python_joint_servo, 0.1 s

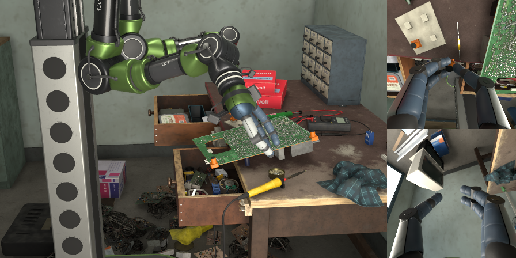R joints 33 -17 127 -31 -69 -94, 404 -465 225, 55 -15 -82, 26 96 0, 34, tips 0 -26 145, 12 25 146, -12 25 146. L joints 13 -9 106 40 -101 84, 405 225 98, 4 1 -100, 3 -100 -1, 2, tips 0 10 144, 12 -9 146, -12 -8 146. Torso joints 714. Base. Camera 198 -1480 637, 4 94 -34, 100 -4 -1
right.servo_j([0.575, -0.296, 2.220, -0.543, -1.206, -1.648])
right.gripper.move(0.034)
right.move_thumb(0.000, -0.026, 0.145)
right.move_index(0.012, 0.025, 0.146)
right.move_middle(-0.012, 0.025, 0.146)
left.servo_j([0.228, -0.161, 1.849, 0.693, -1.756, 1.465])
left.gripper.move(0.002)
left.move_thumb(0.000, 0.010, 0.144)
left.move_index(0.012, -0.009, 0.146)
left.move_middle(-0.012, -0.008, 0.146)
torso.move(0.714)
base.move(0.000, 0.000, 0.000)

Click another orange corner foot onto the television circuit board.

right.servo_j([0.574, -0.295, 2.218, -0.543, -1.207, -1.647])
left.servo_j([0.071, -0.371, 2.005, 0.686, -1.636, 1.428])
left.gripper.move(0.000)
left.move_thumb(0.000, 0.001, 0.141)
left.move_index(0.012, 0.000, 0.142)
left.move_middle(-0.012, 0.000, 0.142)
